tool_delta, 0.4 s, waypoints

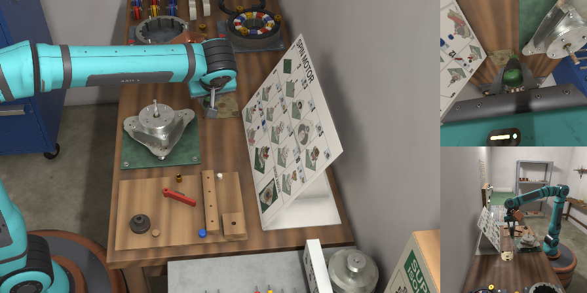R -42 847 979, -11 87 48, -97 0 -22, 31. Camera 1801, -1 73 69, 100 1 0

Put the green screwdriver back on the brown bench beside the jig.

R536502505500512500496
